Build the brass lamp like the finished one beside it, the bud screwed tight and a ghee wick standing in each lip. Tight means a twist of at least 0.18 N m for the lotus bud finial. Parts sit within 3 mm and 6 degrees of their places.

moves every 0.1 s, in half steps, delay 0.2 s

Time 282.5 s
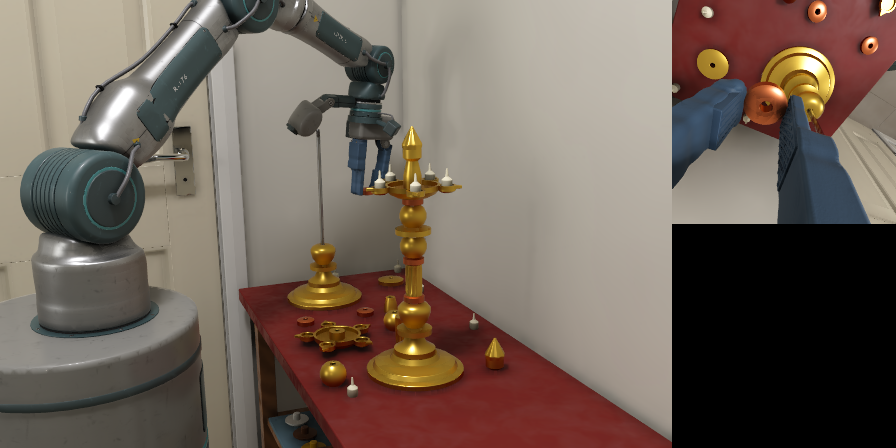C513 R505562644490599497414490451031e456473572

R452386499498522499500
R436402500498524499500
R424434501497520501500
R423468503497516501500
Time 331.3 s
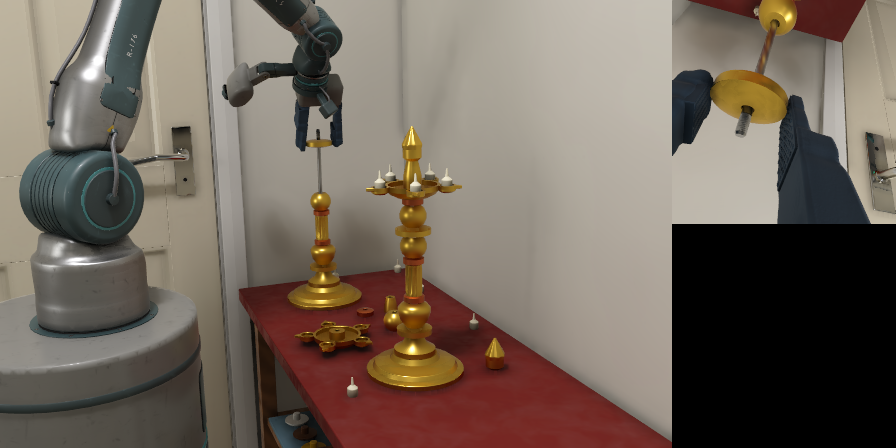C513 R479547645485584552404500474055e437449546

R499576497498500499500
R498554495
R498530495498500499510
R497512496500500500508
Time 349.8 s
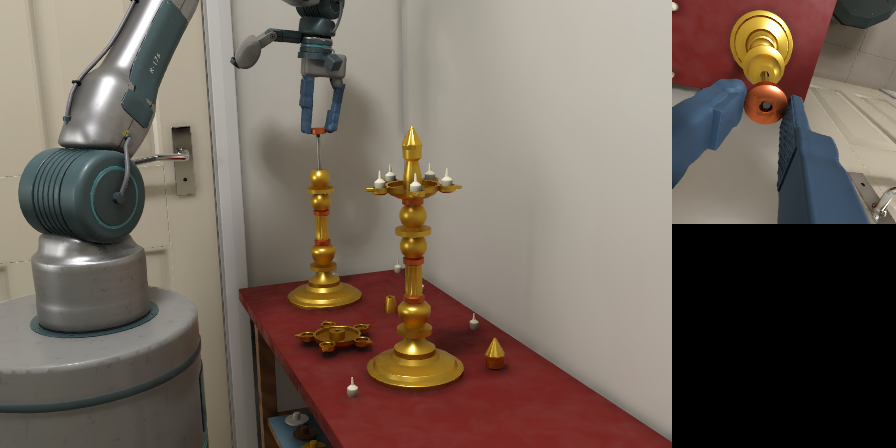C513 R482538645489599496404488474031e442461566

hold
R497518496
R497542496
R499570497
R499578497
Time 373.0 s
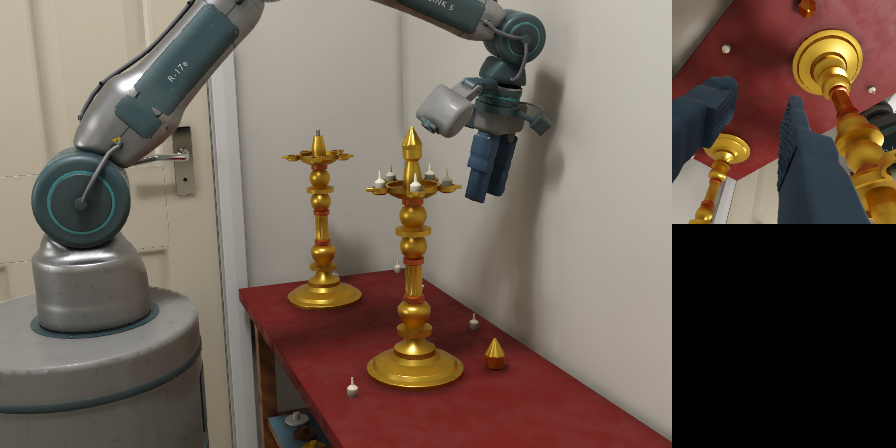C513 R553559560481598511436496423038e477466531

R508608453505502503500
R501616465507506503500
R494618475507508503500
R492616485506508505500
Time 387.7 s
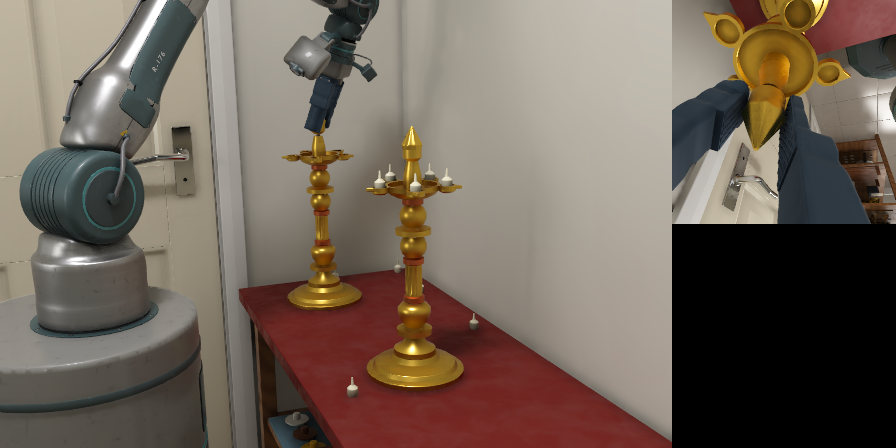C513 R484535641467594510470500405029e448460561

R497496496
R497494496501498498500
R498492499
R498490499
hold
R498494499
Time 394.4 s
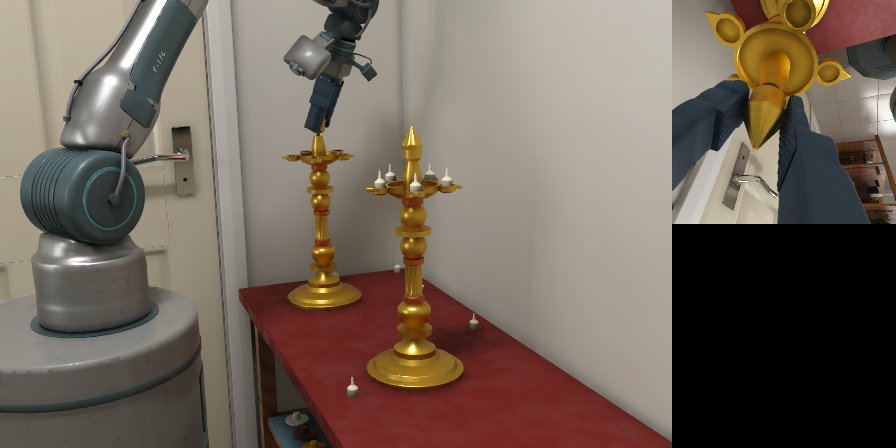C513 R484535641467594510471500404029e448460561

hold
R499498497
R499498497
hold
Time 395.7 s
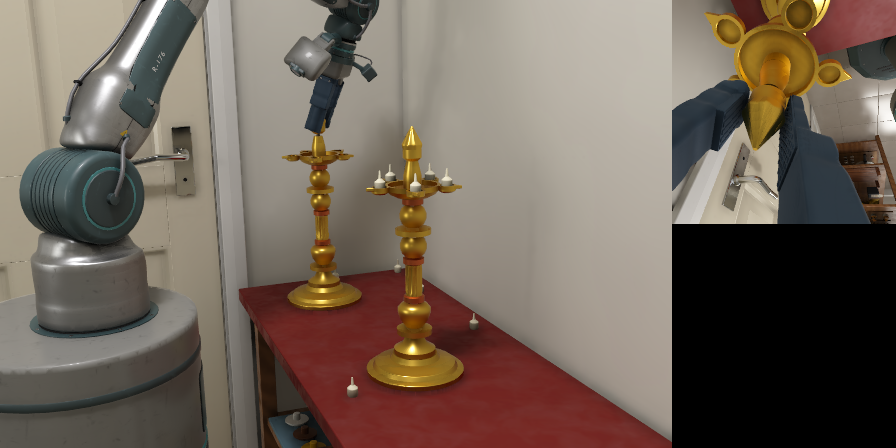C513 R484535642467594511471501404029e448460561

R503498493
R501494494498498499500
R498492495
R497494496500498500500
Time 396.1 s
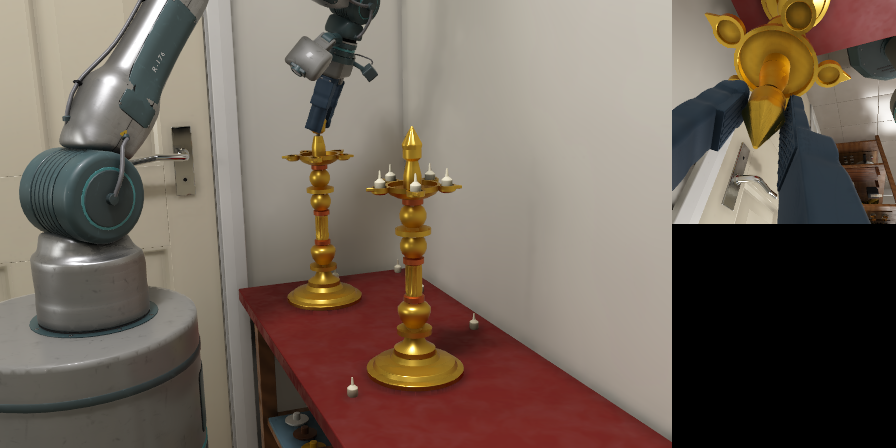C513 R484535641467594511471501404029e449460561

R495496496501498498500
hold
R495498496500498500500
R497500496
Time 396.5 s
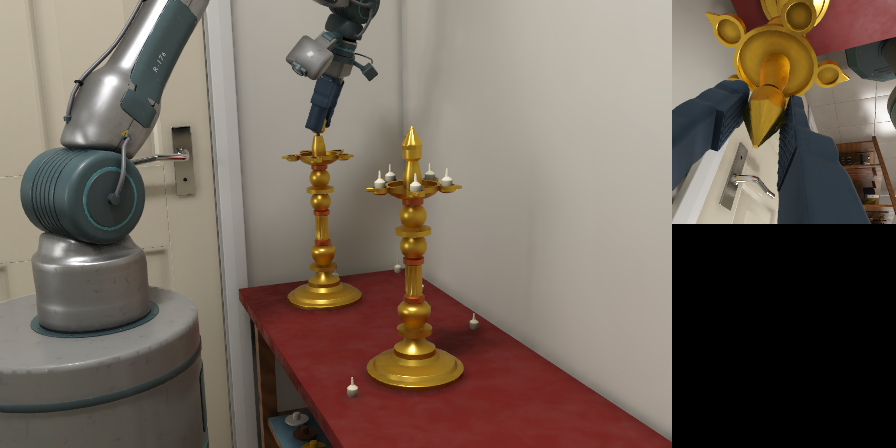C513 R484535641468594510472501404029e448460561

R497500496
R497500496
hold
hold
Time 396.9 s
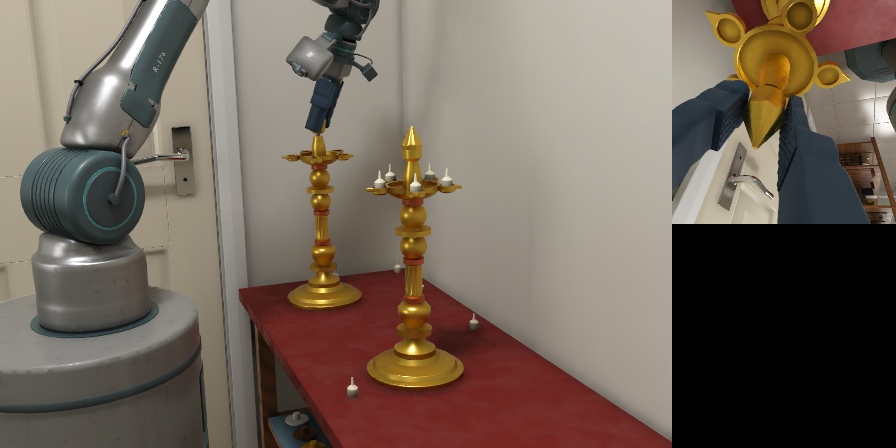C513 R484535641467594510473501404029e448460561

R499498497
R499498497500502500500
hold
hold
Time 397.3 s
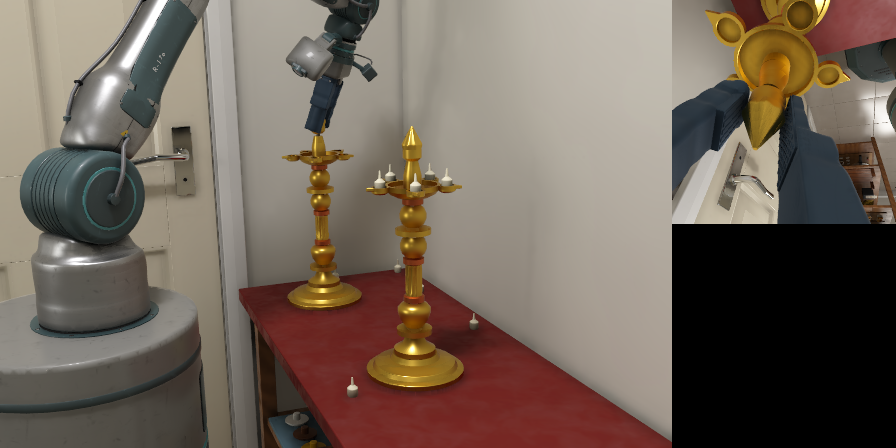C513 R484535641467594510473501404029e448460561

R500498496
R501498494
R500498491
hold
R499498488
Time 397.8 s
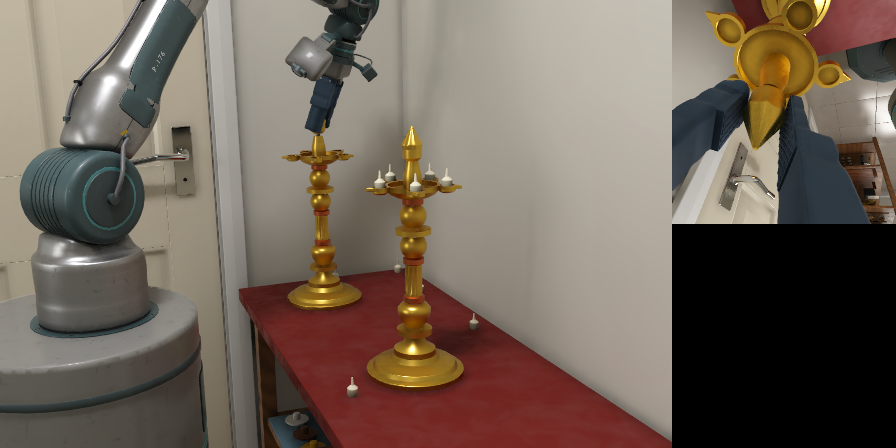C513 R484536641467594511472501404029e448460560

R498498490497500501500
hold
R498498495497498501500
R499498497
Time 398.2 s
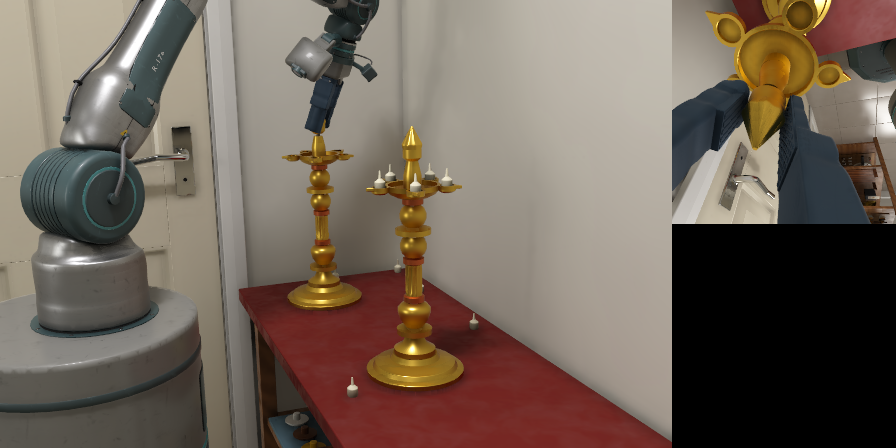C513 R484536641467594511472501404029e448460560

R498498499
R497498501
R498498504
hold
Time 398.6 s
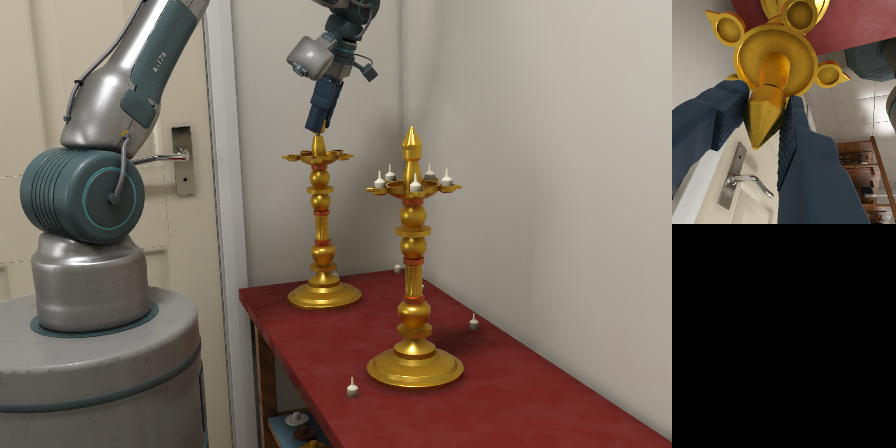C513 R484535641467594510473500404029e449461561

hold
R497498501
R498496499
R497492496
hold
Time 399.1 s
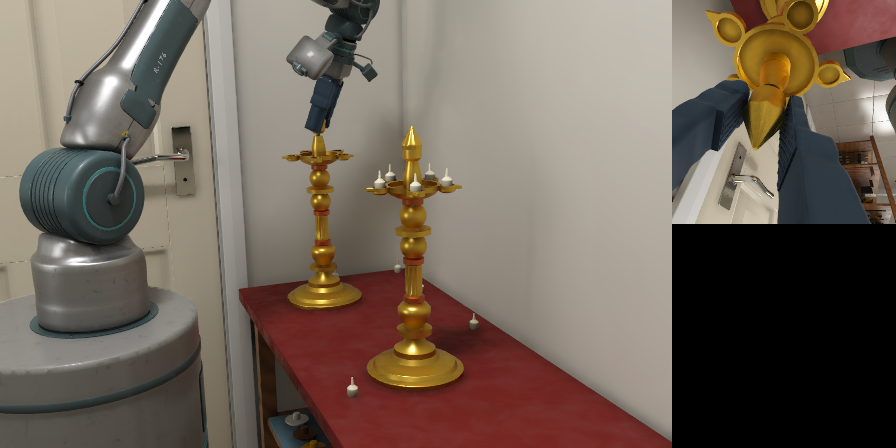C513 R484535642467594509473500404029e449461562

R498492495
hold
hold
hold
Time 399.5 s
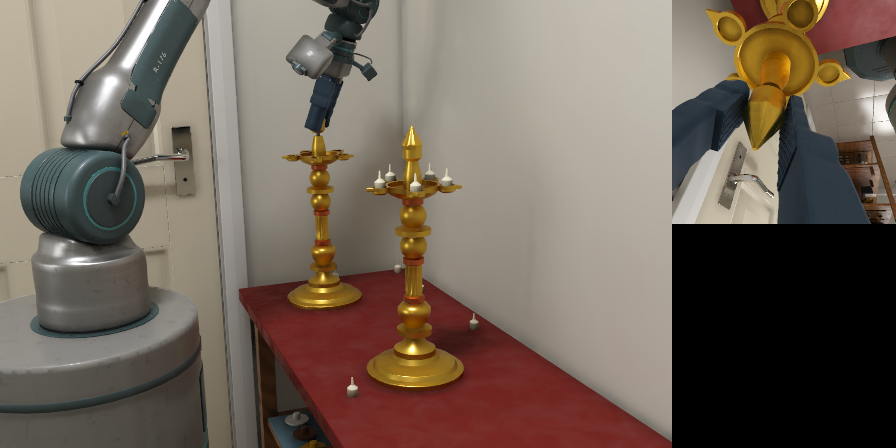C513 R484535642467594509473500404029e448460561

R496498498500516500500
R494500499500536500500
R492500503501556498500
R491500505501566498500
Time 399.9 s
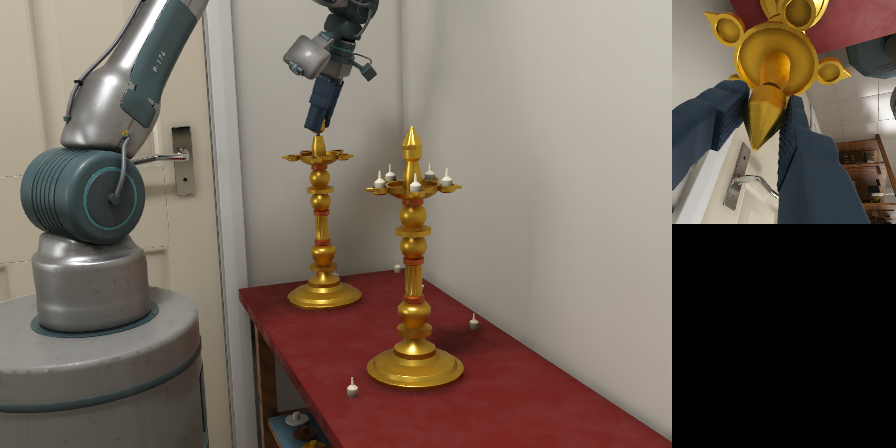C513 R484535642468594513462500407029e447459559

R491500505500572500500
R493498505499574502500
R493498505499574502500
R495498506499574502500
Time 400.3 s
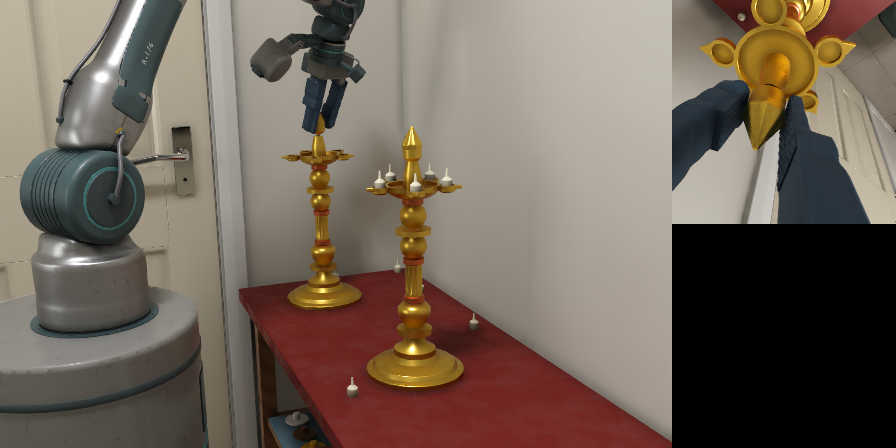C513 R483536643479594527423501436029e441453552

R497498507501574503500
R497498507501574503500
R499498506501572503500
R499500506499572502500
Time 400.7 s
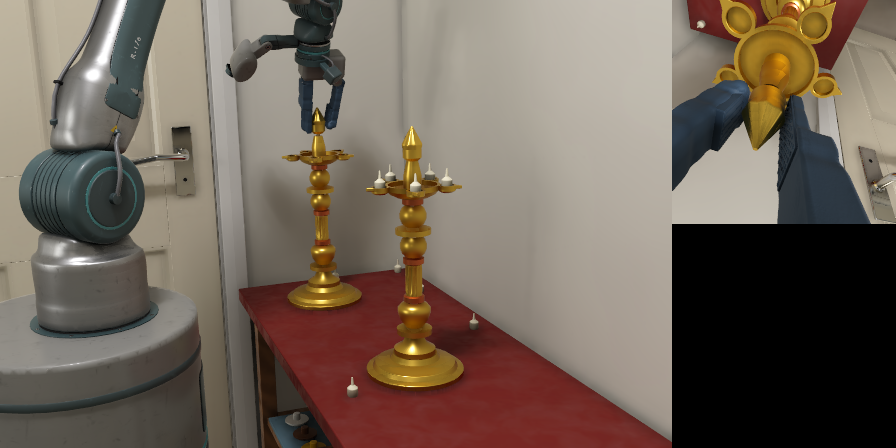C513 R482536646496594534401501484029e435449548

R499500506499574502500
R502500505501574503500
R503500504502574501500
R503500504502574501500
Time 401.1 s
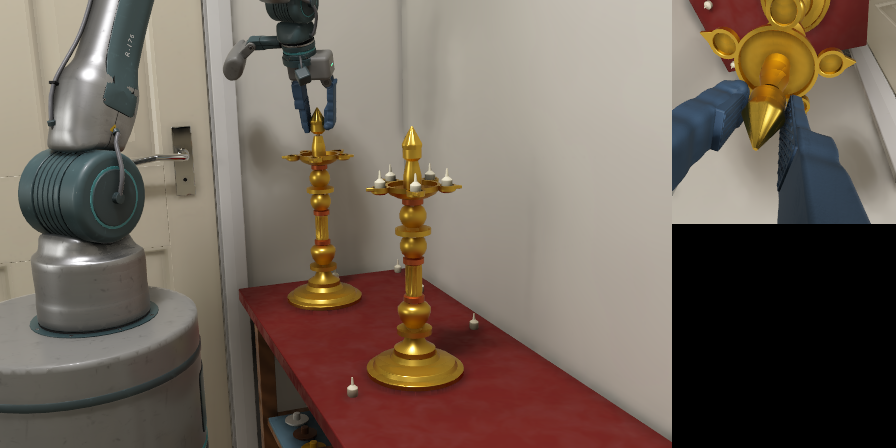C513 R483536647513594532406501535029e431448548

R504500502502574501500
R504500502501572503500
R503500499501562503500
R501500498502550501500
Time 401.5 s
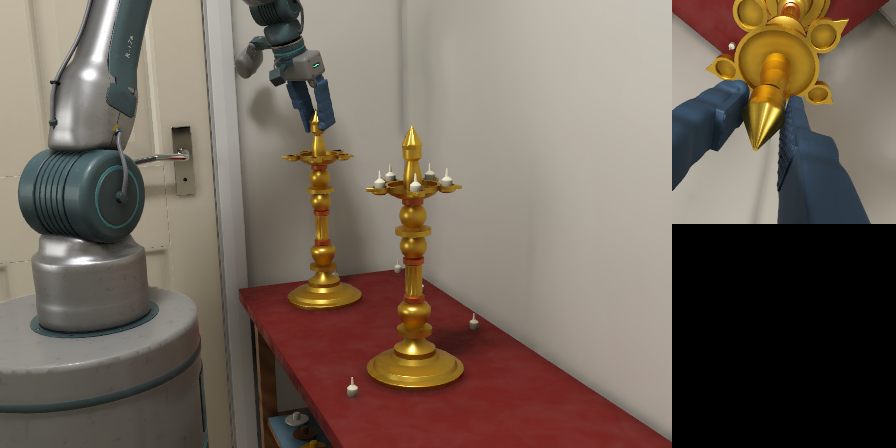C513 R485536649527594522436501576029e429449552

R499500497500528500500
R496500498500512500500
R495500497
hold
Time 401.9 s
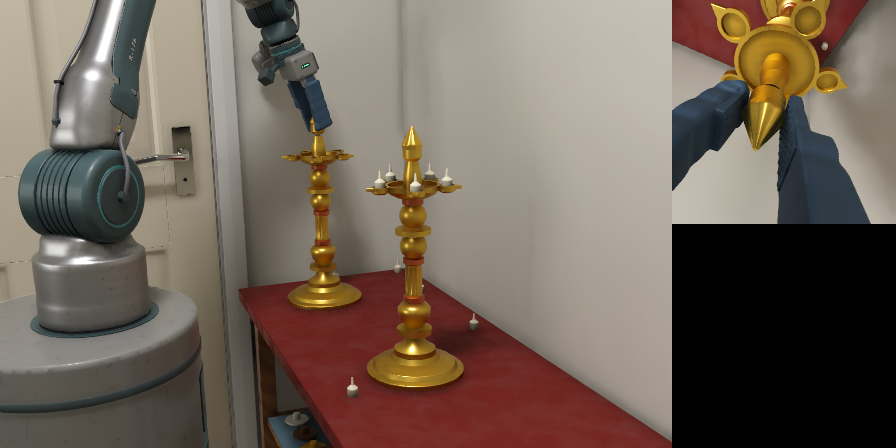C513 R486536649531594515455501589029e429451555

hold
R490498497500478500510
R485496499499452502509
R482496496498426504500
R485496490498408504500
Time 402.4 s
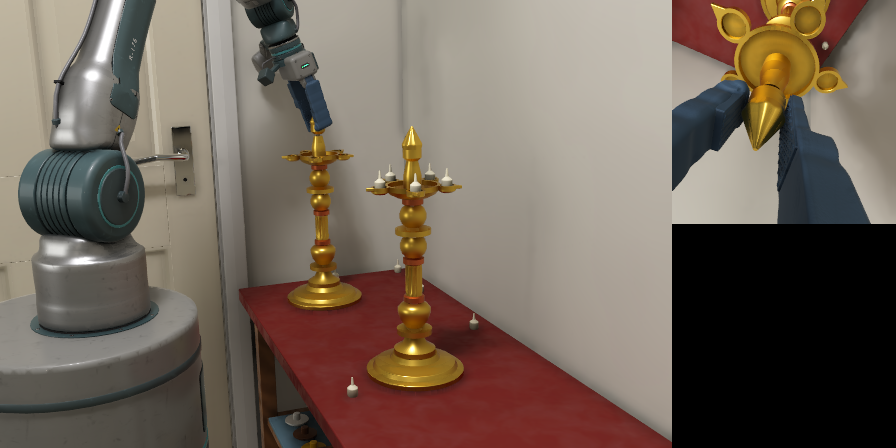C513 R485536649530594518447501585031e429450553

R490498484495398506500
R491496482490396506500
R493498483485394504500
R494498481482392500500
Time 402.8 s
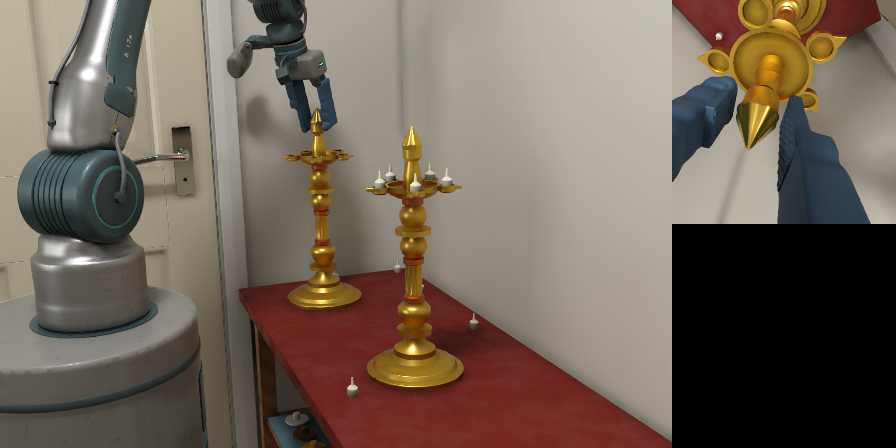C513 R482535647512595529407501536038e432449549

R499496479479390497500
R502496477478390494500
R508498479480390490500
R510498480484392488500
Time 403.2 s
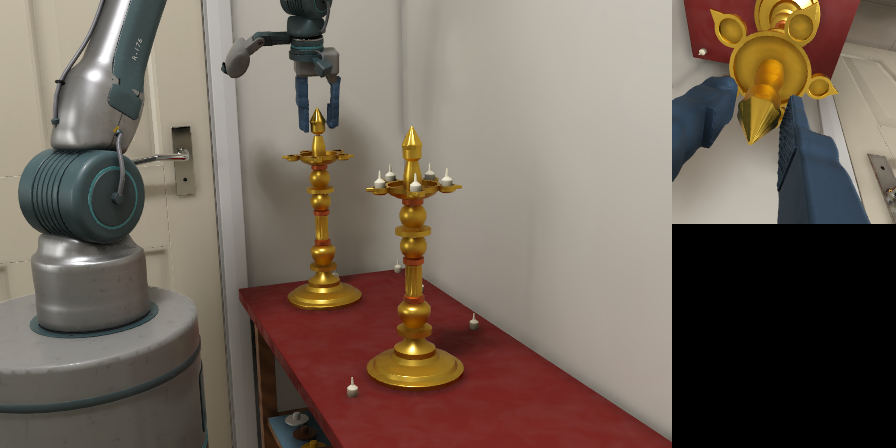C513 R482535644494598518408501462038e437453555

R512496484489392486500
R515496487494392486500
R517496493497392488500
R516498494498392490500
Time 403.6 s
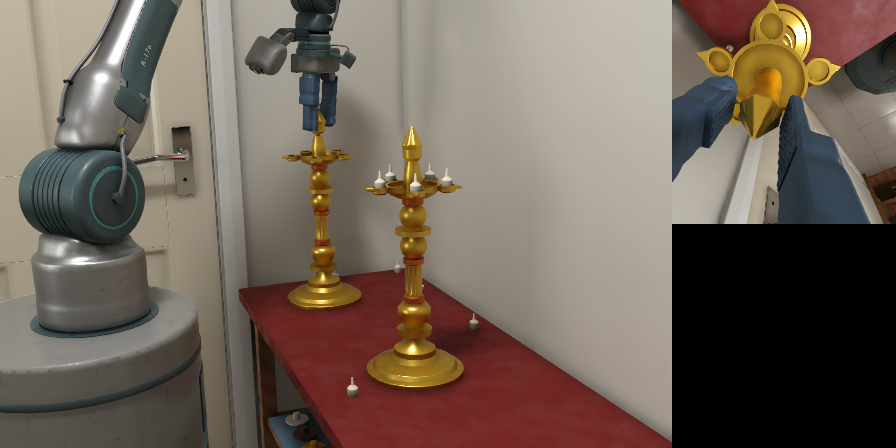C513 R484535641495600503460500408038e439456559

R516498499501390494500
R515496501502392496500
R512496503501408498500
R506498505500430500500
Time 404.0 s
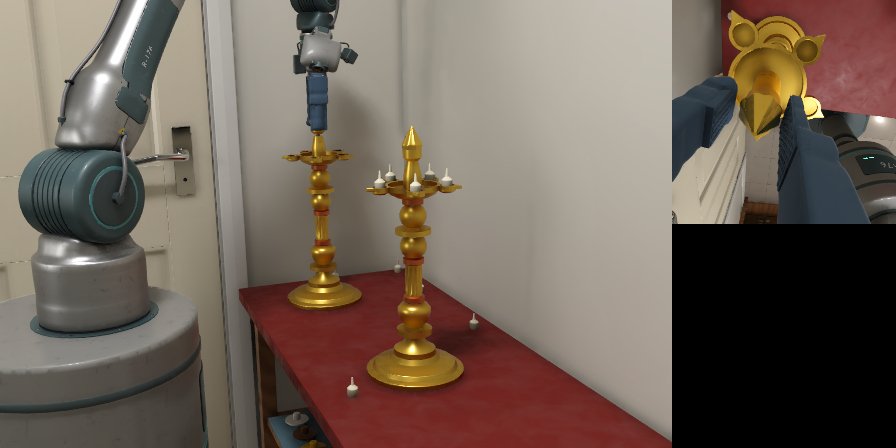C513 R488535640500600500535500406038e440457561

R503498504500460500500
R500496500501484498500
hold
hold
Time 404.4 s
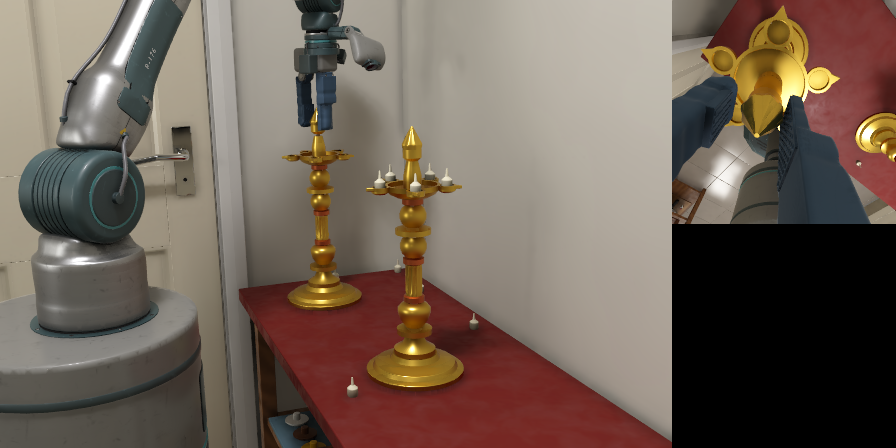C513 R489535642500600500571500429038e441458562

hold
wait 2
R500498496
hold
hold
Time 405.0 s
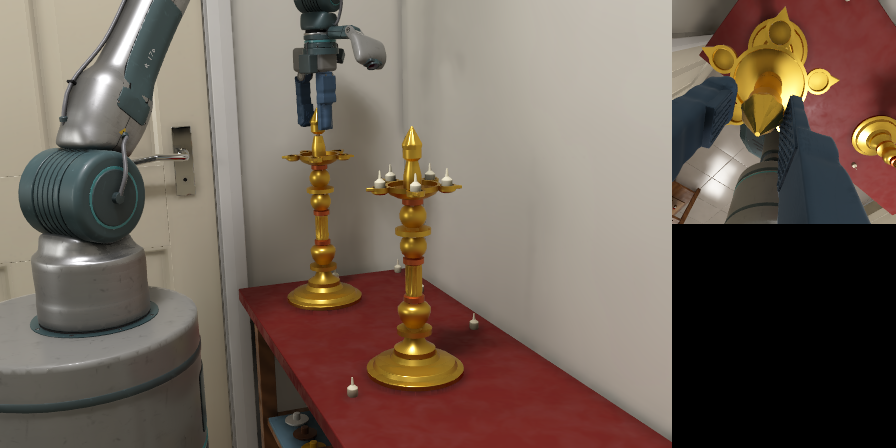C513 R489535642500600500571500429038e441457562

R498496495
hold
hold
R495498497500524500486
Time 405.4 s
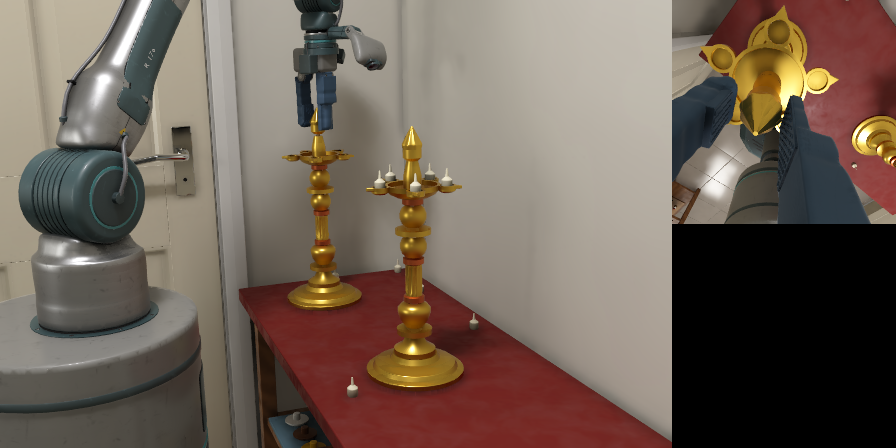C513 R489535641500600500571500429038e440457561

R492498498500552500500
R487496496500586500500
R486496491500610500500
R485496495500624500500
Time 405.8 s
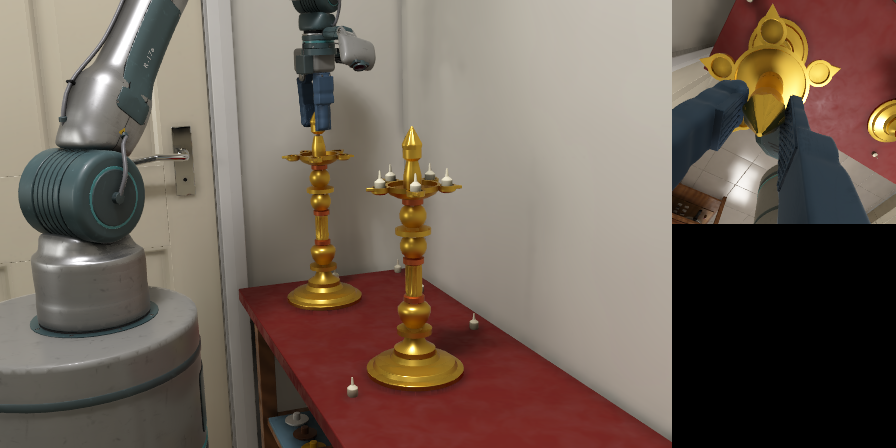C513 R488535641500600500545500410030e440457561

R484498497500626500492
R485498499502626501500
R486500502501626503500
R488500505501626503500
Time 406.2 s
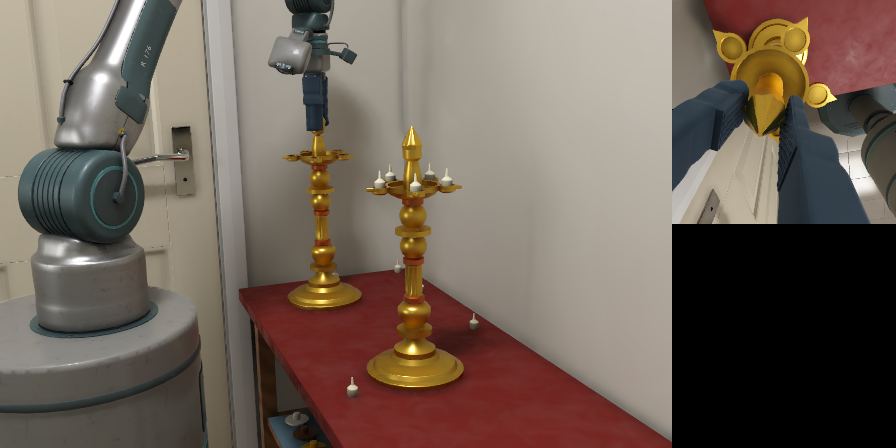C513 R485535641501600500460500408029e438456560

R490500506499626502500
R494500508500626500500
R497500507500620500500
R500500504502592501500
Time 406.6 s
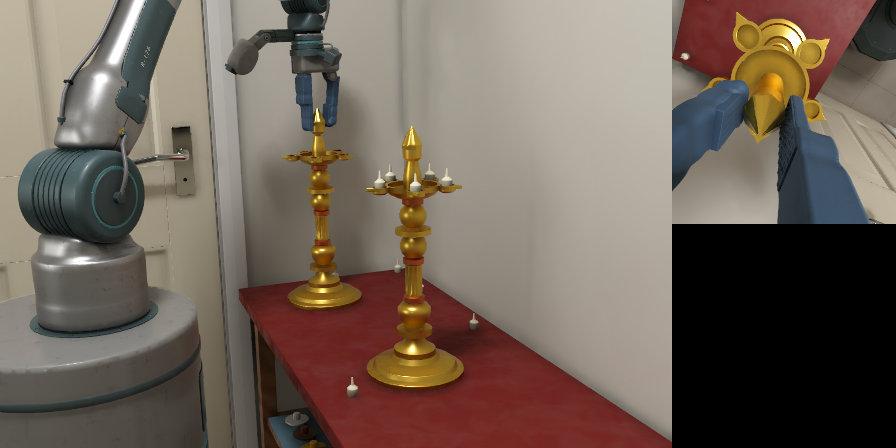C513 R483536644501600500404501473029e438457562

R500500500502562501500
R501500498500546500500
R501500498499544502500
R501500498499542502500
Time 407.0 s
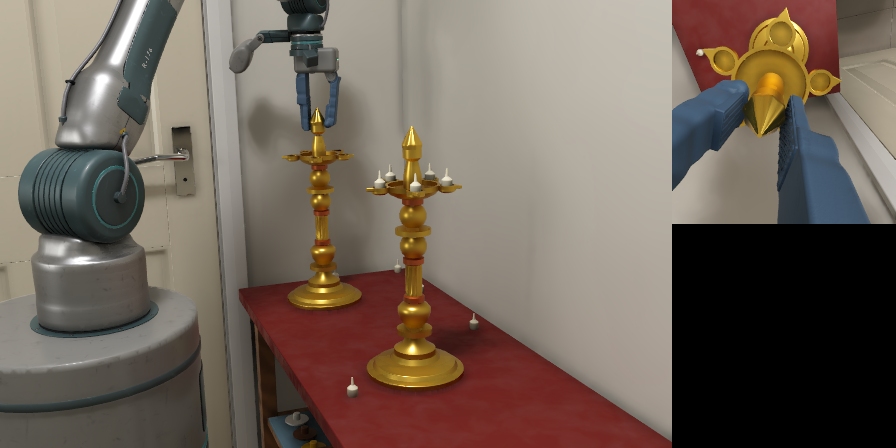C513 R483536646501600500403501524029e438457563

R501500498500546500500
R504500500500574500500
R507500503500606500500
R510500503500622500500
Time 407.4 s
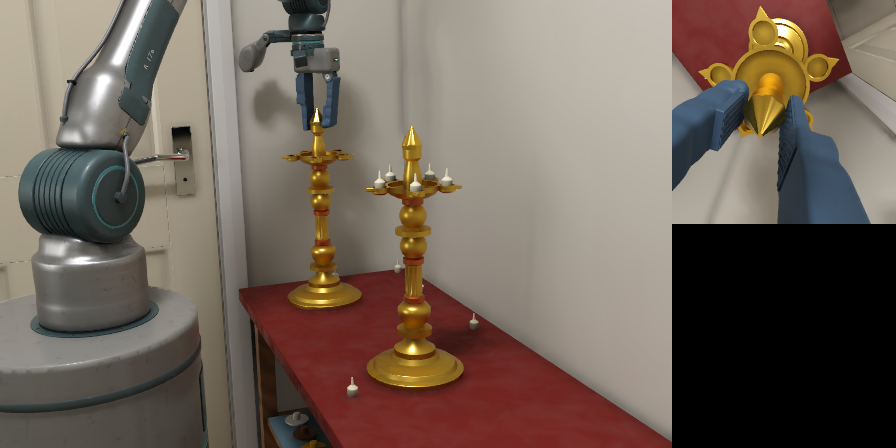C513 R483536647500600500414500550029e438458564

R512500499500620500500
R510500498500594500500
R505500494500564500500
R503500493500546500500
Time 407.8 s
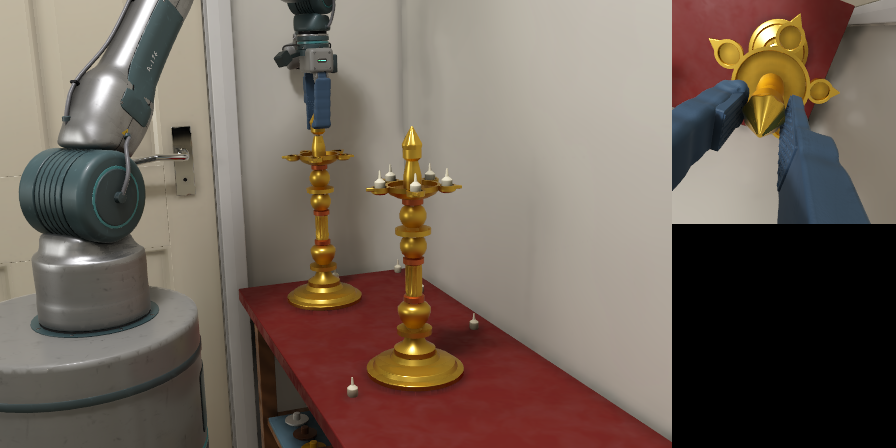C513 R486536648500600500483500599029e440460566

R503500493500542500500
R503500493500540500500
R503500493500546500500
R507500490500574500500
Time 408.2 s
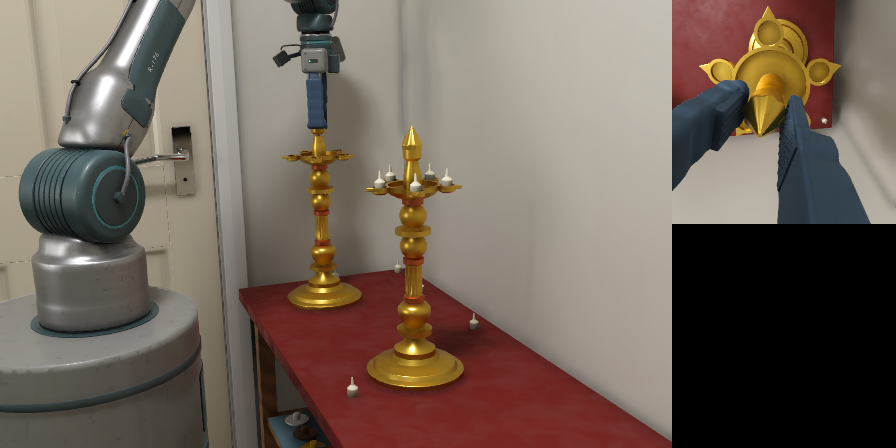C513 R487536648500600500514500599029e441460566

R510500489500604500500
R510500485500622500500
R509500482498624499500
R505500480498624499500
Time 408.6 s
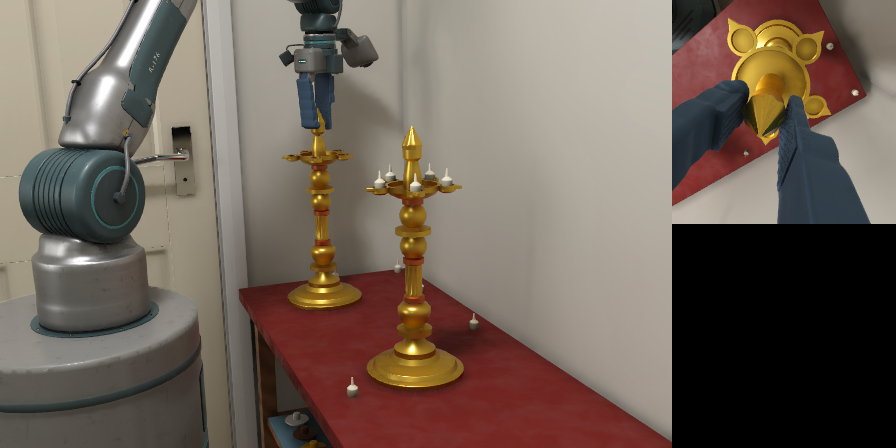C513 R489536647500600501571499570029e442460565

R502500481497622501500
R500500482497602501500
R498498486497574501500
R498498490498540499500
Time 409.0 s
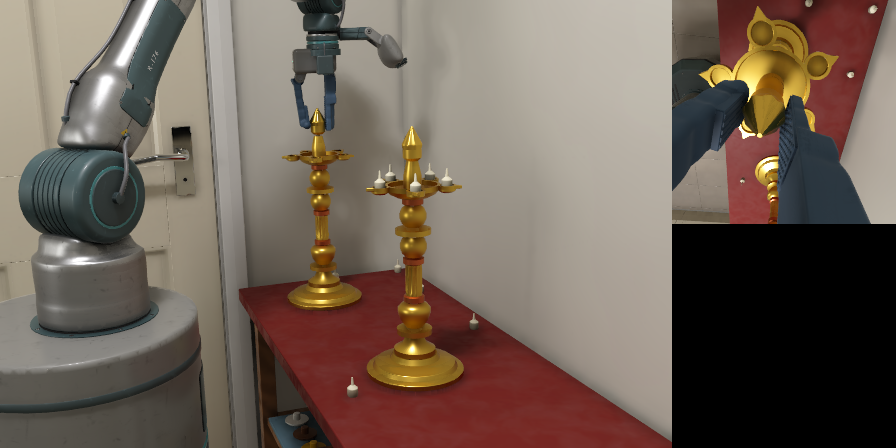C513 R490536645500600501600500502029e442459564

hold
hold
hold
R503498499500474500510
